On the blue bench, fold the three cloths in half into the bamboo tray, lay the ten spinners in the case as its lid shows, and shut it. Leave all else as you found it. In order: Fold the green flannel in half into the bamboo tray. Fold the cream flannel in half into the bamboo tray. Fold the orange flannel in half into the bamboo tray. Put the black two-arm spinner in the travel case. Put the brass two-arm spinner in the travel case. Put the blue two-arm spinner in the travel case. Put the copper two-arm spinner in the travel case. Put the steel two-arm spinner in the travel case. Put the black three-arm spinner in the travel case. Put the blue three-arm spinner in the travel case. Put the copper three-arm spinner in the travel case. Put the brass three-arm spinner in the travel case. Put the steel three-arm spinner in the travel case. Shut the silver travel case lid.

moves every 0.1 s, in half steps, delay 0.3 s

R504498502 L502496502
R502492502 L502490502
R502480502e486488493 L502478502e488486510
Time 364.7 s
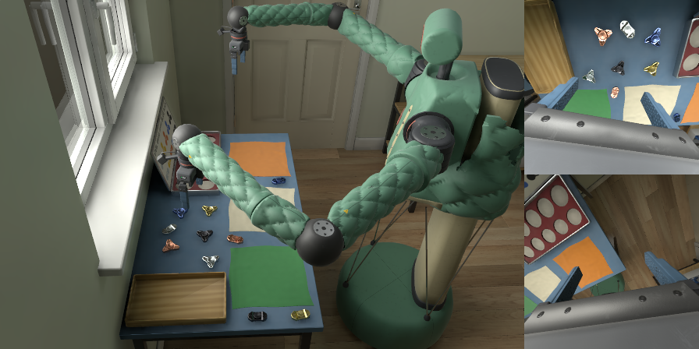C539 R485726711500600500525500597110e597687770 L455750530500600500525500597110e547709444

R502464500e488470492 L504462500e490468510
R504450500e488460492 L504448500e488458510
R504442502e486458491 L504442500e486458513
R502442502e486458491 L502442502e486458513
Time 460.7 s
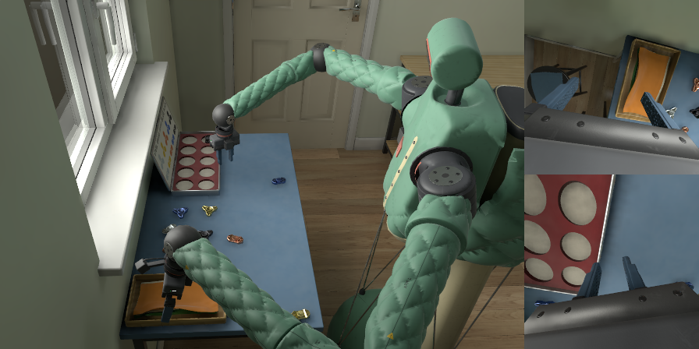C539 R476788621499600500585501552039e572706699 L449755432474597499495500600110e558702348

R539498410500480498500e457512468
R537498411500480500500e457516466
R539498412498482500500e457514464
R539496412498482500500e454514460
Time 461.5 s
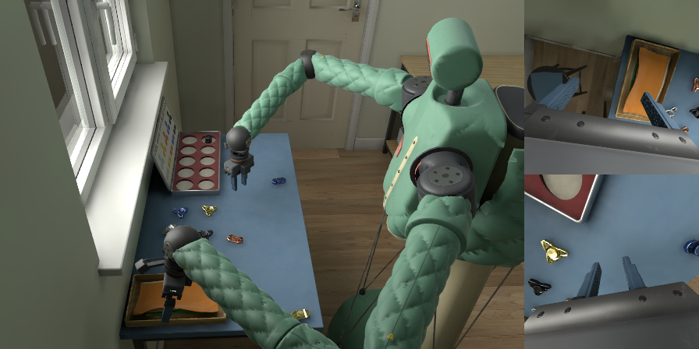C539 R492788582500600500567500574039e556709687 L449755432474597499495500600110e558702348

R539498410500480500500e448516442
R539498412498480500500e450514440
R537498413498480500500e450514438
R537498413500482500500e449516434
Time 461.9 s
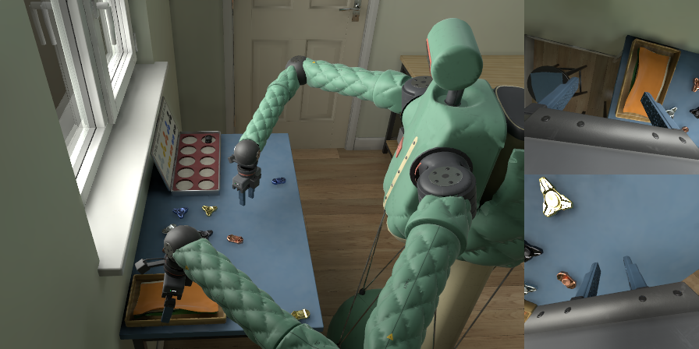C539 R499788563500600500555500583042e546712676 L449755432474597499495500600110e558702348

R539496412500482500500e449514426
R539496412500480500500
R539498412500480500503
R539498410498480500500
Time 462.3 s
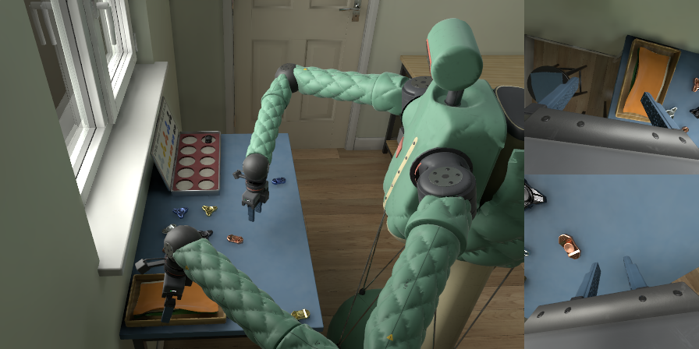C539 R507789543500600500543500590042e535714662 L449755432474597499495500600110e558702349

R537496411498480500500e457512416
R539496410500480500500e457508410
R539498410500482500500e463514411
R539498410500480500500e467516407
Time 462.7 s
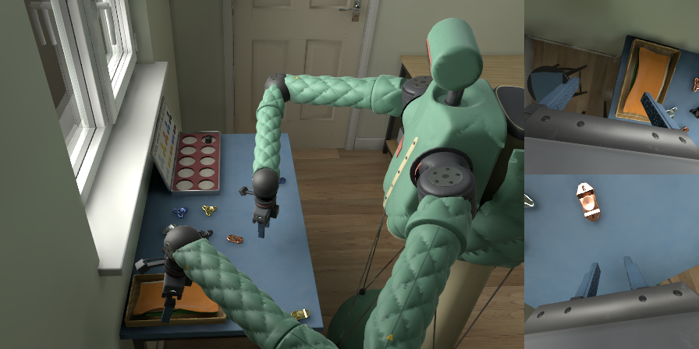C539 R515788524500600500529500596045e526717646 L449755432474597499495500600110e558702349

R537498413498480500500e471512409
R539498412498482500500
R541496410500480500500
R539496412500480502500
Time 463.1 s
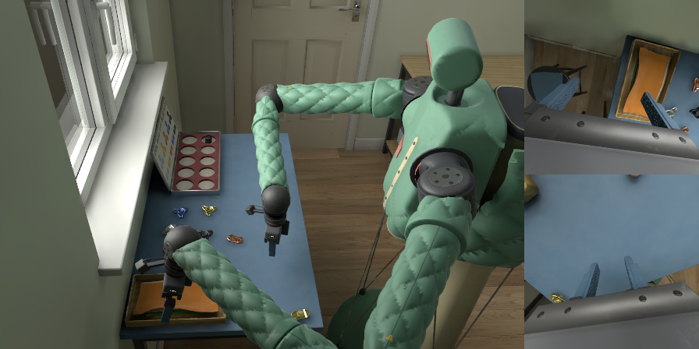C539 R521788506500600500516500599045e520718631 L449755432474597499495500600110e558701349

R537498413498482502500
R537498413498482500500e488510404
R537496413500480500500e490504400
R537498417500480500500e494504404
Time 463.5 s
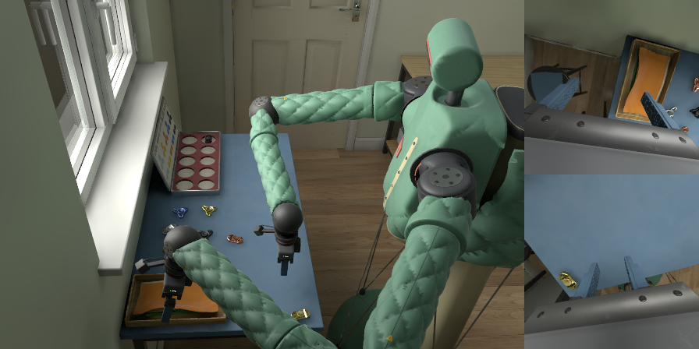C539 R530789485500600500500500600045e514721606 L449755432474597499495500600110e558702349

R533504427500484500500e499510416
R528506441498486500500e502510434
R522506453498488500500
R513506471
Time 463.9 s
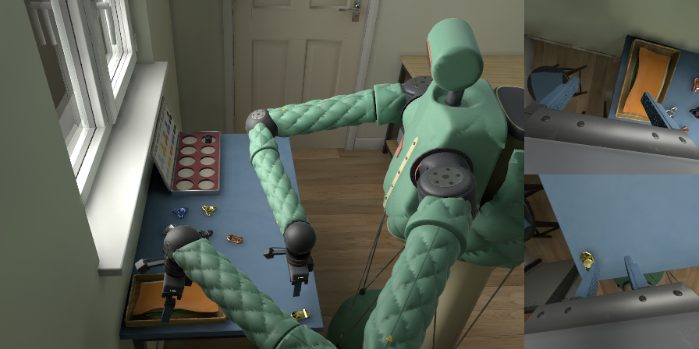C539 R536789468500600500487500599045e512721590 L449755432474597499495500600110e557701349

R509504484500496500500
hold
hold
R502498502
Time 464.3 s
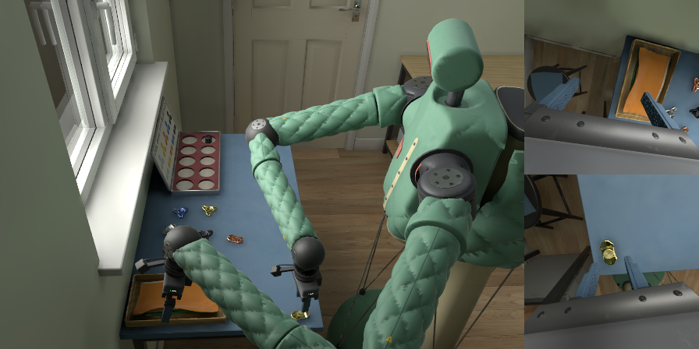C539 R541791457500600500479500598045e513722578 L449755432474597499495500600110e557702349

hold
hold
hold
R502498502
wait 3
R502506502
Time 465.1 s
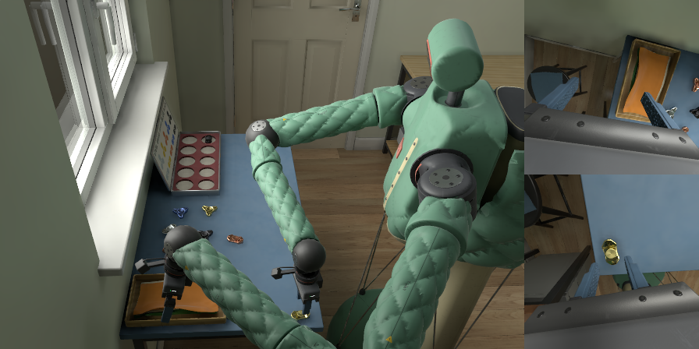C539 R541791456500600500478500598045e513722578 L449755432474597499495500600110e557702349

R502516502
R500528502
R498536500
R498538500
R500536500
R500526502
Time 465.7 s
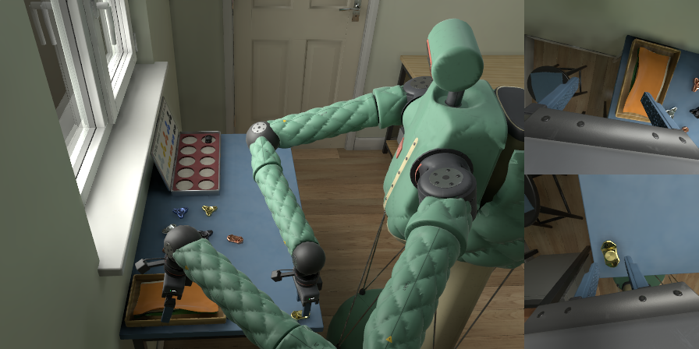C539 R541796456500600500478500598045e513726578 L449755432474597499495500600110e557702349

R502514502
R502504502
hold
hold
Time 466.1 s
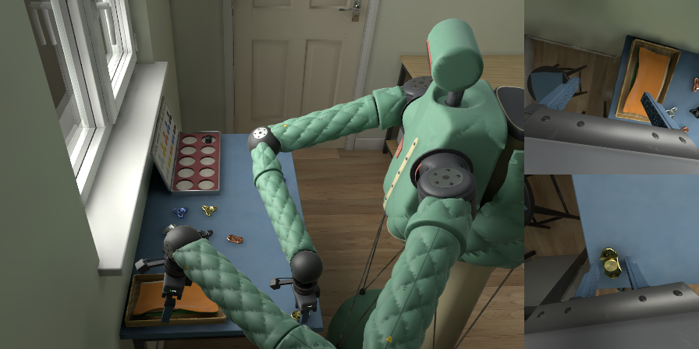C539 R540804456500600500478500598045e515730578 L449755432474597499495500600110e557702349

hold
R502496500500500502493
hold
hold
R502498502
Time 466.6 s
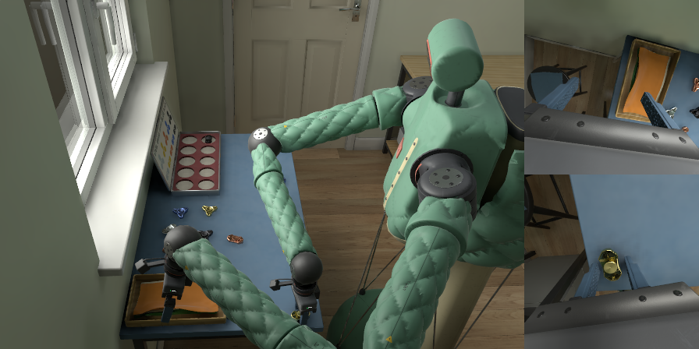C539 R540804456500600500478500598043e515730578 L449755432474597499495500600110e557702349

R502498502500500500492
hold
R502498502498500500497
hold
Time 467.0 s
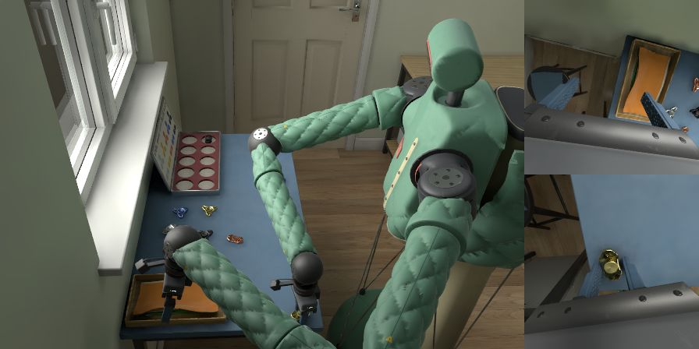C539 R541804456499600500478500598030e515729578 L449755432474597499495500600110e557702349

R502498502500500500490
R502498502500500500490
R502498502500500500490
hold
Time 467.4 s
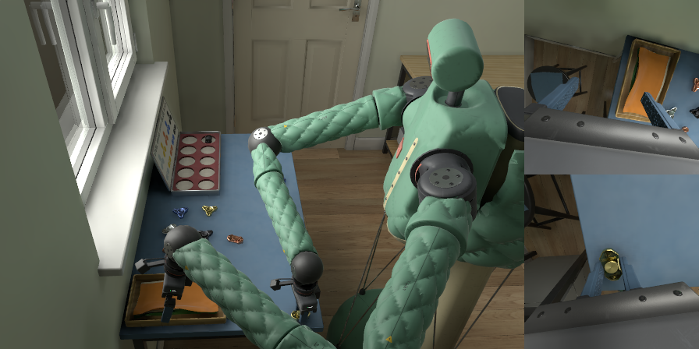C539 R541804456500600499478501598030e515730578 L449755432474597499495500600110e557702349

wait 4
R502492502
R502484502
R500472502e496484494
R500464502
R498456508500502500500
